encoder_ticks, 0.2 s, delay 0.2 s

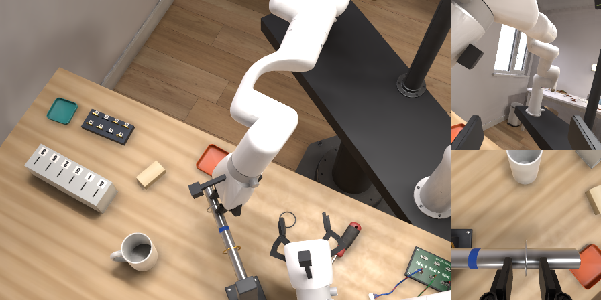R joints 60 42 -27 61 -1 64 51, 617 121 205, 40 -6 -91, -15 -99 0, 30. L joints 110 -62 -115 105 37 98 -106, 479 263 215, -38 -89 26, -88 43 20, 89. Camera 759 537 1426, -16 -39 -91, -87 48 -5
2728,2526,1744,2742,2041,2778,2623,30,3295,1338,737,3241,2465,3166,841,89

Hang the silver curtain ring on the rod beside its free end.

2737,2502,1742,2713,2033,2831,2624,30,3295,1338,737,3241,2465,3166,841,89
